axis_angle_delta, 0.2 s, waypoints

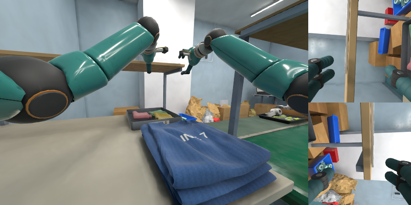R 805 -239 365, 97 15 -17, 17 3 98, 80, tips 0 -49 146, 12 48 147, -12 48 147. L 764 -38 364, 99 -6 -16, -16 -3 -99, 79, tips 0 49 145, 12 -48 146, -12 -47 146. Base. Head -6 9. Camera 194 -9 235, 98 -10 -15, -10 -99 0

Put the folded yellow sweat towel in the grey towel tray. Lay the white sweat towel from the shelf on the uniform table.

right position: 0.5 0.1 0.0; gripper: 8.0; thumb: 0.0 0.0 0.0; index: 0.0 0.0 0.0; middle: 0.0 0.0 0.0
left position: 0.6 0.0 0.1; rotation: 0.08 -0.53 -0.84 0.1; gripper: 8.0; thumb: 0.0 0.0 0.0; index: 0.0 0.0 0.0; middle: 0.0 0.0 0.0
base: 0.0 0.0 0.0
